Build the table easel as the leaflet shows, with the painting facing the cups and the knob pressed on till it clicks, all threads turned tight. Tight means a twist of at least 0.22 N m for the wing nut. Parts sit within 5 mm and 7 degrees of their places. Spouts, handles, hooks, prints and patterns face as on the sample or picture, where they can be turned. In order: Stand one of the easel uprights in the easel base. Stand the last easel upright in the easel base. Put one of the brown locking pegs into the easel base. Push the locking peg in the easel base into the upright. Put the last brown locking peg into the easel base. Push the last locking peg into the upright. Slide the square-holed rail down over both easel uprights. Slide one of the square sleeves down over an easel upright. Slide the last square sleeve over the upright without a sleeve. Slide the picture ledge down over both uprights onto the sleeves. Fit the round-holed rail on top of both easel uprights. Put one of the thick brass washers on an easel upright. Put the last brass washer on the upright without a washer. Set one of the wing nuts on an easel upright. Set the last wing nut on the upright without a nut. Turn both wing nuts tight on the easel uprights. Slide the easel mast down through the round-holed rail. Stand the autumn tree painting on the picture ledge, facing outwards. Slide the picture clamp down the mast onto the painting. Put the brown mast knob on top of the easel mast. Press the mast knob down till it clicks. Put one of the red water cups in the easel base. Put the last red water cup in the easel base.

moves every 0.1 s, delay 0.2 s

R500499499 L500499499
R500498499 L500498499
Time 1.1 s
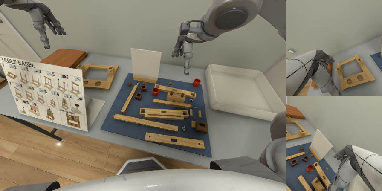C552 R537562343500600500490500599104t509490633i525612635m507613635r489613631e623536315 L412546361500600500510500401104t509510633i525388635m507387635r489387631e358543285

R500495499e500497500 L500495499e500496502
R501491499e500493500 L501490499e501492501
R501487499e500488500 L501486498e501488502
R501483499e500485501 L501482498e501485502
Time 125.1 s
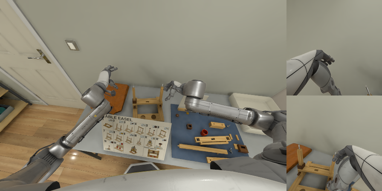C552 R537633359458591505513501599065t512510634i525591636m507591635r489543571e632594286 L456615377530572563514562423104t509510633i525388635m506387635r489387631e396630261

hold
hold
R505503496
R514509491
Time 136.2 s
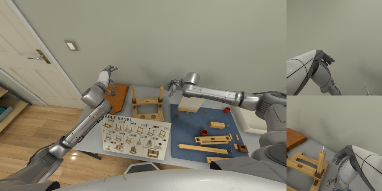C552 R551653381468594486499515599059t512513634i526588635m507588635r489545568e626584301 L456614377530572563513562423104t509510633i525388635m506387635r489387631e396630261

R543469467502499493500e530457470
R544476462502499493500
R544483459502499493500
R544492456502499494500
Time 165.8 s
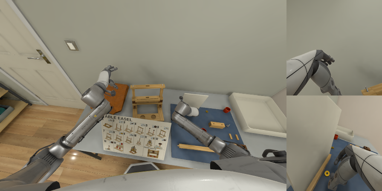C552 R595692358509594532599495489016t516528622i518574624m507547580r489543572e601632266 L456615377530572563513562423104t509510633i525388635m506387635r489387631e396630261

hold
R499499500
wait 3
R500503501
R501508503
R501513505500500501500
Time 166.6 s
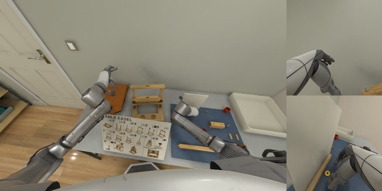C552 R595692358509594532599494489016t516528622i518574624m507547580r489543572e601632266 L456615377530572563513562423104t509510633i525388635m506387635r489387631e396630261

R501515506
R500513505
R500510503
R500507502
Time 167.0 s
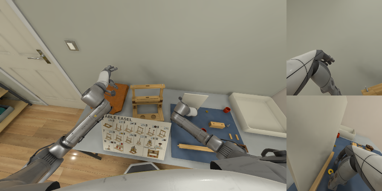C552 R595698360508594532599495489016t516528622i518574624m507547580r489543572e599633268 L456615377530572563513562423104t509510633i525388635m506387635r489387631e396630261

R501504501
R500502500
hold
R500499499
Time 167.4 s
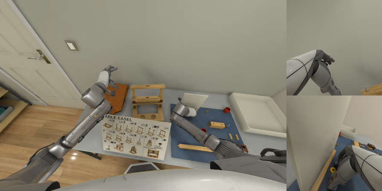C552 R595701361508594532599495489016t516528622i518574624m507547580r489543572e597633269 L456615377530572563513562423104t509510633i525388635m506387635r489387631e396630261

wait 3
Rt501503500i500496500
Rt501505500i500495500
Rt501505500i500495500
Rt501505500i501495500
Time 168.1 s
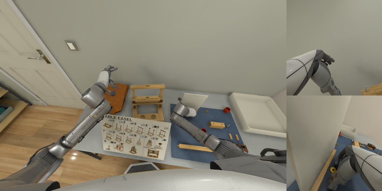C552 R595701361508594532599495489014t516529622i518572624m507547580r489543572e597633269 L456615377530572563513562423104t509510633i525388635m506387635r489387631e396630261

Rt501505500i501495500
Rt501505500i501495500
Rt501505500i500495500
Rt500502500i500497500
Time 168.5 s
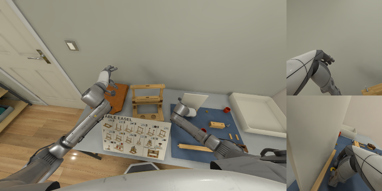C552 R595701361508594532599495489004t517536622i519565624m507547580r489543572e597633269 L456615377530572563513562423104t509510633i525388635m506387635r489387631e396630261

R500498500t500503499i500496498r500500499
R500496500t500506497i501493496m500500497r500500497
R500492499t501509497i502490495e504497502
R499489499500499500500t501509496m500500496r500500497
R499488499500497500500t501510496m500500497r500500497
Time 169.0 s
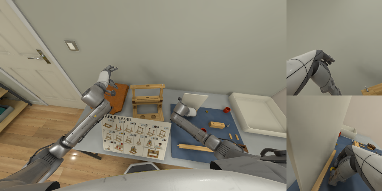C552 R595700362508594532599495489003t517536623i518565624m507547578r489543570e598633269 L456615377530572563513562423104t509510633i525388635m506387635r489387631e396630261

R499490497500492501500t501510496m500500497r500500497
R498490494499486503500t501510497m500500497r500500497
R494486489499479505500
R487480484499474507500t501510497m500500497r500501497e539482477
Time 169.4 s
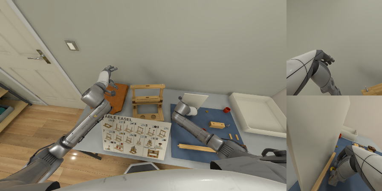C552 R595696361505594533600496497003t517537622i519565624m507547574r489543566e604631266 L456615377530572563514562423104t509510633i525388635m506387635r489387631e396630261

R480475480500472509500e541477475
R474471478500472511500t501510496m500500497r500501497e538475477
R467467477500473512500e534475480
R461464478501473511500t501510496m500501498r500501498e529475487
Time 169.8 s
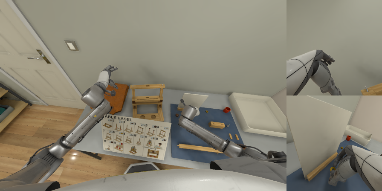C552 R588687355483594529594507533003t517537623i519565624m507547571r489544563e619622256 L456615377530572563513562423104t509510633i525388635m506387635r489387631e395630261

R456463482501474511500e523478495
R452462487502476510500e516482503
R449463492502478509500e509487512
R448463496503479507500e504491520
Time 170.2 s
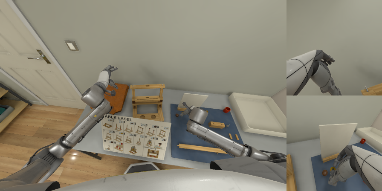C552 R573674347462590521576518562004t517537622i519565624m507548569r489545561e628615252 L456614377530572563513562423104t509510633i525388635m506387635r489387631e395630262

R447464502503480506500e498496528
R446465506503481505500e492499535
R446467511503483503500e486500542
R446468516503484502500
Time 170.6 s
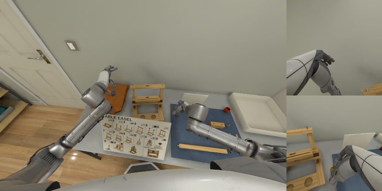C552 R551659345449585511552521583004t517537622i519565624m507548569r489546560e630611259 L456614377530572563513562423104t509510633i525388635m506387635r489387631e396630262

R445470520503484500500
R446472523503485499500
R447473527503486498500e467493557
R448475530503486497500
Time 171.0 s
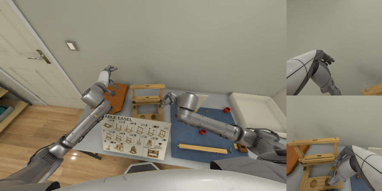C552 R525645352446584500528517594004t517537622i519565624m507548569r489546560e618612284 L456615377530572563514562423104t509510633i525388635m506387635r489387631e396630261

R449477533502486496500
R450480535502486495500
R451483538502485494500
R452487540502484494500
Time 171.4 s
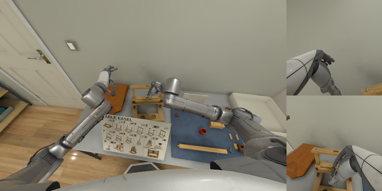C552 R506637364450586493511514598004t517537622i519565624m507548569r489546560e607609301 L456615377530572563514562423104t509510633i525388635m506387635r489387631e396630261

R456493540502482494500e456471542
R463500536502481494500e460471535
R477505524501484496500
R490507511501489499500
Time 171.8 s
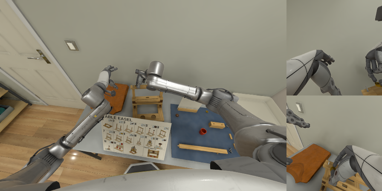C552 R487632380461591484488512599004t517537622i519565624m507548569r489546560e588598321 L456615377530572563514562423104t509510633i525388635m506387635r489387631e396630261

R498505502
hold
R502500499500500500500
hold
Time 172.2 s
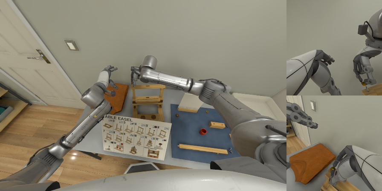C552 R480635386468592479471512595004t517537622i519565624m507548569r489546560e581593327 L456615377530572563514562423104t509510633i525388635m506387635r489387631e396630261

hold
hold
hold
R501499498
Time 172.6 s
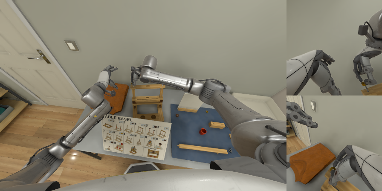C552 R481635386468592478471512595004t517537622i519565624m507548569r489546560e581593327 L456615377530572563514562423104t509510633i525388635m506387635r489387631e396630261

R502499497
hold
hold
R500499499
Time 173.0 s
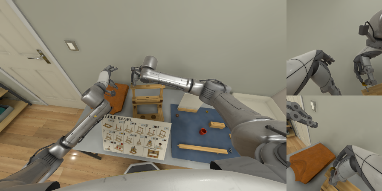C552 R481635386468592479471512595004t517537622i519565624m507548569r489546560e582593327 L456615377530572563514562423104t509510633i525388635m506387635r489387631e396630261

hold
R500500500
R500503501499500500500
R500505500498500500500
R500506499
R500506498
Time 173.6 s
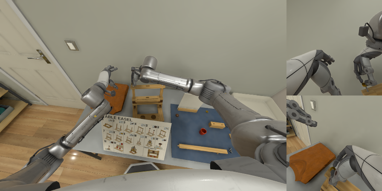C552 R481636386468592477471514595004t517537622i519565624m507548569r489546560e581593327 L456615377530572563514562423104t509510633i525388635m506387635r489387631e396630261

R501506498
R501506498
R500507498
R500505498
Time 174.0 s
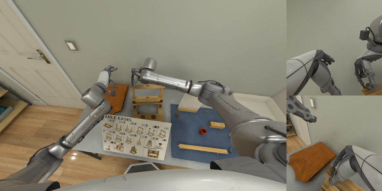C552 R481639386468592477471514595004t517537622i519565624m507548569r489546560e581595326 L456615377530572563514562423104t509510633i525388635m506387635r489387631e396630261

hold
hold
Rt501507498i501492496m500501499r500501500
Rt500502500i500497499m500500499
Rt500499500i500501500m500499500r500499500
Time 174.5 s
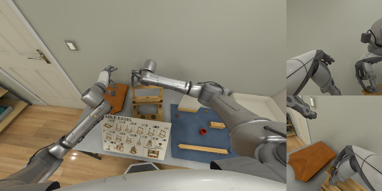C552 R481641386468592477471514595004t517537622i519565624m507548569r489546560e580595325 L456615377530572563514562423104t509510633i525388635m506387635r489387631e396630261

R501498499m500499501r500499500
R500491500t500499500i500502500
R501482502t500497500i500503500m500500503r500499503
R505478506501499499500t499494500i499506500m500500506r500499506
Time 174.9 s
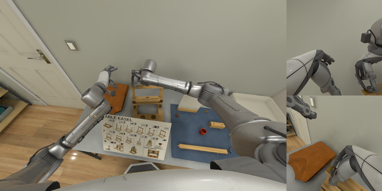C552 R481641386468592477471514595004t517536622i519566624m507547568r489545561e580595325 L456615377530572563514562423104t509510633i525388635m506387635r489387631e396630261

R512480510503497497500t499492500i499507499m500500507r500498507
R527489518503496496500i499505499m500500507r500499506
R542497525502496497500m500500505r500500505
R554503527501497498500e526485498
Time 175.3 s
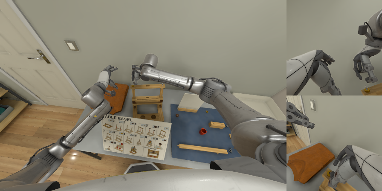C552 R483633389470593478470513595013t516531622i518571624m507547574r489544566e582591328 L456615377530572563514562423104t509510633i525388635m506387635r489387631e396630261

R560507525501497499500m500500502r500500502e528486496
R562510521501497499500
R562512517500497499500
R562514513500497499500
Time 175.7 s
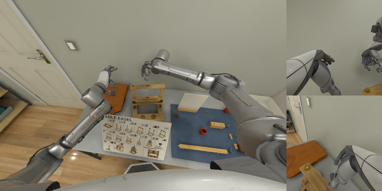C552 R507635401475594479465512593017t516527622i518574623m507547580r489543571e595584326 L456615377530572563514562423104t509510633i525388635m506387635r489387631e396630261

R562515509501498499500
R563517505501498498500
R563518502501498498500
R562519498502499498500e523498485
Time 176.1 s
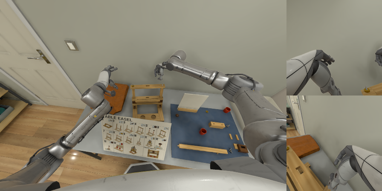C552 R530641406477595478462512592017t516527622i518574623m507547580r489543571e604582321 L456615377530572563513562423104t509510633i525388635m506387635r489387631e396630261

R562520494
R561520490502500498500
R560521488502499498500
R559523484503499498500
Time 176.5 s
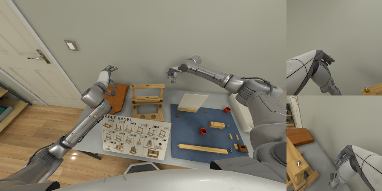C552 R557649406479596480460511591017t516527622i518574623m507547580r489543571e615581314 L456614377530572563513562423104t509510633i525388635m506387635r489387631e396630261

R558523481503500498500
R557524478503501497500
R555523477503501497500e517501478
R554524473504500497500
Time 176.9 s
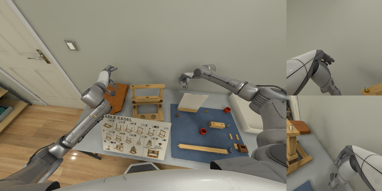C552 R582659400482597483460508591017t516527622i518574623m507547580r489543571e624583304 L456614377530572563513562423104t509510633i525388635m506387635r489387631e395630261

R552525471504500497500
R551526469504501496500
R550525467505501496500
R548526464505501496500
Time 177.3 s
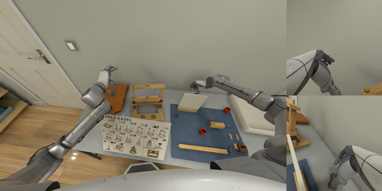C552 R608671388486598489461505592017t516527622i518574623m507547580r489543571e634584290 L456614377530572563513562423104t509510633i525388635m506387635r489387631e395630261

R546527462506502496500
R542527462506502496500
R538526464506501495500e506509475
R527521473505500495500
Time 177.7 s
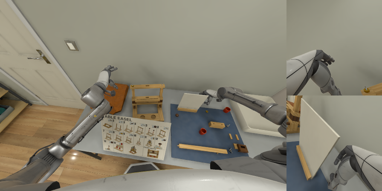C552 R629683374492600498463499593017t516527622i518574623m507547580r489543571e639588276 L456614377530572563513562423104t509510633i525388635m506387635r489387631e395630261

R515515482504500496500
R505507491
R500502497501500499500
hold
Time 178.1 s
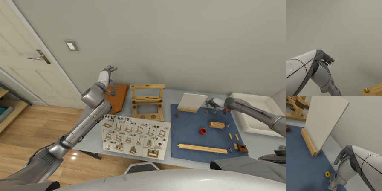C552 R639691365497600504463495593017t516527622i518574623m507547580r489543571e640590271 L456615377530572563513562423104t509510633i525388635m506387635r489387631e395630261

hold
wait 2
R498498499
R497497499
hold
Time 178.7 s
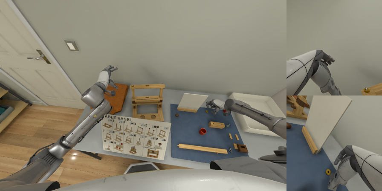C552 R640692364498600505463495593017t516527622i518574623m507547580r489543571e640590270 L456615377530572563513562423104t509510633i525388635m506387635r489387631e395630261

hold
hold
R499503499
R499509499
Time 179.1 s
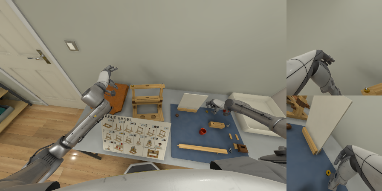C552 R639692364498600505463495593017t516527622i518574623m507547580r489543571e640590270 L456615377530572563513562423104t509510633i525388635m506387635r489387631e395630261

R498514500
R499516501
R498514501
R498510500
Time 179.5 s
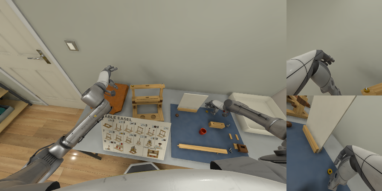C552 R639696364498600505463495593017t516527622i518574623m507547580r489543571e638594271 L456615377530572563513562423104t509510633i525388635m506387635r489387631e395630261

R499506500
R499505499
hold
hold
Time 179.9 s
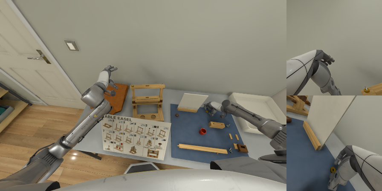C552 R639701365498600505463495593017t516527622i518574623m507547580r489543571e634599272 L456615377530572563513562423104t509510633i525388635m506387635r489387631e395630261

hold
Rt501504500i500497500
R500498500500501500500t501505500i500495500
Rt501505500
R500499499500500500500t501505500i501495500
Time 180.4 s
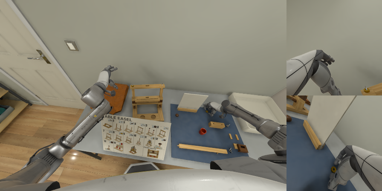C552 R639702365498600505463495593014t516529622i518572624m507547580r489543571e634599273 L456615377530572563513562423104t509510633i525388635m506387635r489387631e395630261

R499499498t501505500i501495500
Rt501505500i501495500
R499498499t501505500i500495500
Rt500502499i500498499
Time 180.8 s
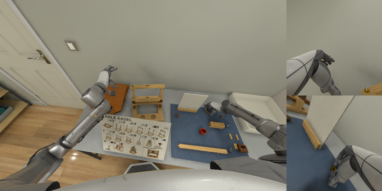C552 R639702365498600505463495593005t517535623i519567624m507547580r489543571e634600273 L456615377530572563513562423104t509510633i525388635m506387635r489387631e395630261

R499498499t500505498i500495498m500500498r500500498
R499496499t500505498m500500497r500500497
R499492499t501507498i501494498m500500496r500500497
R499487499t500506498m500500497r500500497
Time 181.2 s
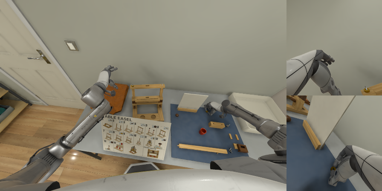C552 R639702365498600505463495593004t517537622i518565624m507547579r489543570e634599273 L456615377530572563513562423104t509510633i525388635m506387635r489387631e395630261

R498483500500499500500t500505499i501495498m500500497r500500497
R493476507498497501500t500504499m500500497r500500497
R486469515496496502500m500500497r500501497e505481516
R474464525495496503500t500505498m500500497e501480523
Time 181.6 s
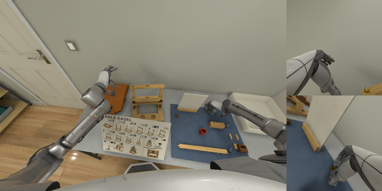C552 R639698365498600505463495593003t517537623i518566624m507547575r489543567e636596272 L456615377530572563513562423104t509510633i525388635m506387635r489387631e395630261

R465463531496496504500t500505498r500501499e497483526
R458464531497497504500t500505498r500501499
R455465529497497503500t500504499
R453466527497497503500t500504499
